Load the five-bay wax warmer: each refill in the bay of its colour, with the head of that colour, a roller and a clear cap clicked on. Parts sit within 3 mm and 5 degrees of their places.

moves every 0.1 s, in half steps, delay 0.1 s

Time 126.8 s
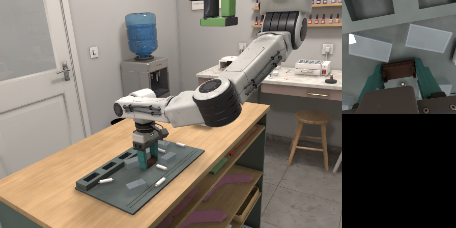C520 R472630476500600500555500583054e523554413

R500500500500500500490
R500500500500500500490
hold
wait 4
R501482502
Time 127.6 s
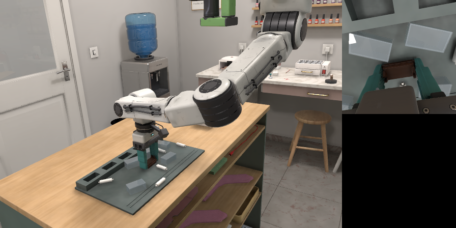C520 R472629476500600500555500583054e523554413

R501460504
R509434514
R519414527
R533412547e476458505
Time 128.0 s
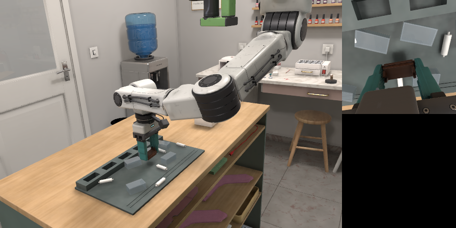C520 R473619478500600500555500583054e522551412

R541420564500500500500e470462516
R550434575e464472529
R554446582
R558458585
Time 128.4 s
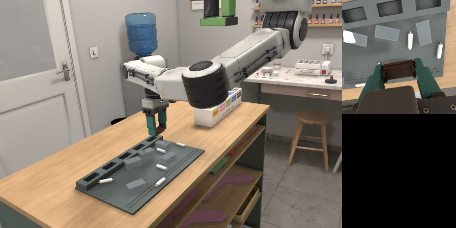C520 R483604492500600500555500583054e516543415

R559464589
R560470591
R561474593e452496576
R561478593e453494584
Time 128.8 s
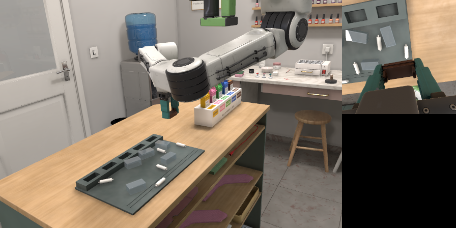C520 R495596511500600500555500584054e507543427

R561482593e456498593
R561484594e461502600
R563484594e467502604
R562484592e473500611
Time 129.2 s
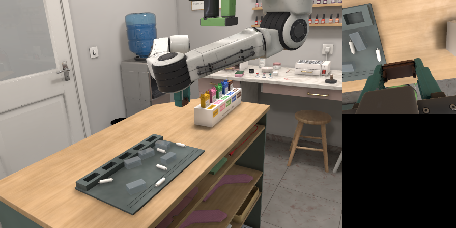C520 R508592531500600500555500583054e497542447

R561484593e479496615
R561484594e486496616
R563484594e495496617
R562484592e503494616
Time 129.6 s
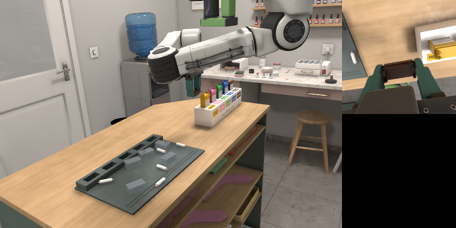C520 R521589551500600500555500583054e492541471

R561484593e509488614
R561484593e517488613
R563484594e526488614
R563484594e529484606
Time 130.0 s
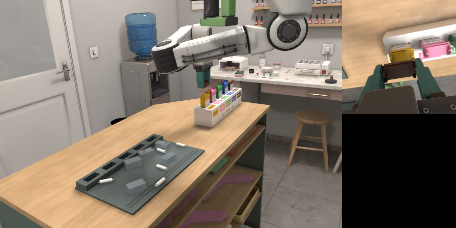C520 R534586570500600500555500583054e494539496

R561484593
R561482593
R562484592
R562486592
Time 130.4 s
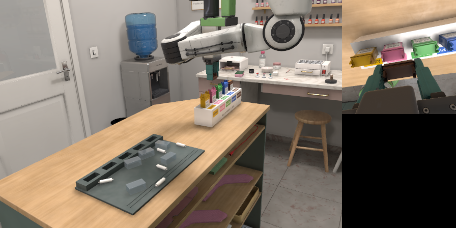C520 R547582590500600499555500583054e502536519

R561488593e562478590
R561492594e566474584
R561496594
R561504593
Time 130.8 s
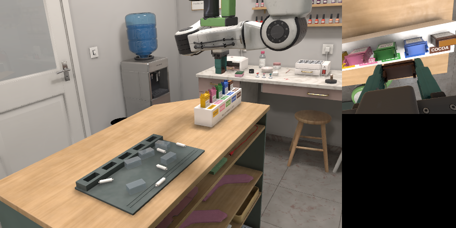C520 R561580610500600499555500584054e515532539

R560516591
R554536582
R546552570
R527554543
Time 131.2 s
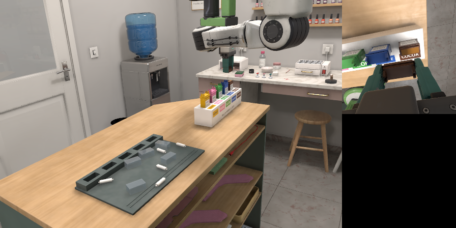C520 R573585629500600499555500583054e534531554

R510542520
R500524504
R498510501500498500500
hold
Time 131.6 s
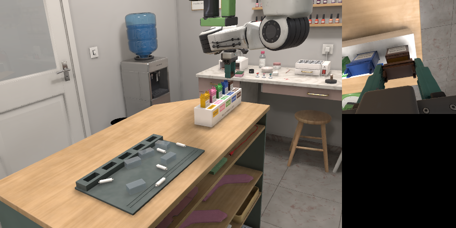C520 R575593633500600500555500584054e541535558

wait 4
R499498498
hold
hold
hold
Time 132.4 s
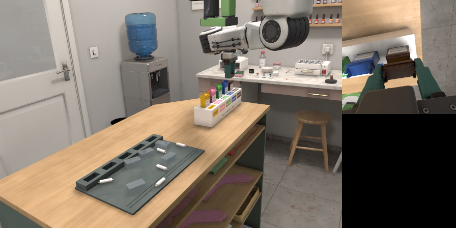C520 R575593633500600500554500584054e541535558

R497512499e497498499
R496526500
R496526500
R499518498
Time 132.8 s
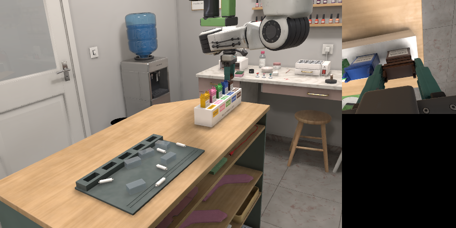C520 R574596633500600500554500584054e541536557

R502516499
R502520499
R500530500
R499542498
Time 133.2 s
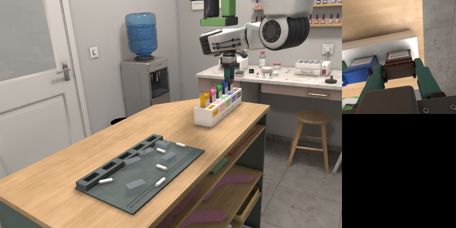C520 R575598633500600500554500584054e541537557

R499538498
R499528498
R497518499
R497504499
R499492498
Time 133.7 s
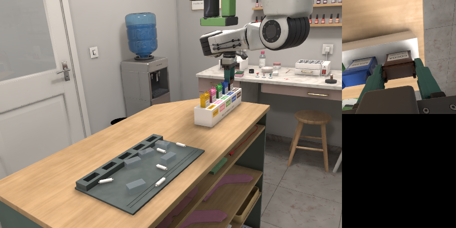C520 R575600633501600500554500584054e542538557

R499484498
R499482498
hold
hold
